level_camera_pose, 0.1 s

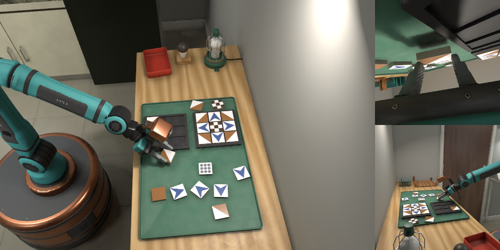R -114 1029 647, 74 62 -27, 35 0 94, 49. Camera 1935, -3 80 61, 100 3 0
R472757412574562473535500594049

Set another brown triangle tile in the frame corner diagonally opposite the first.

R473755414569562462548500588043
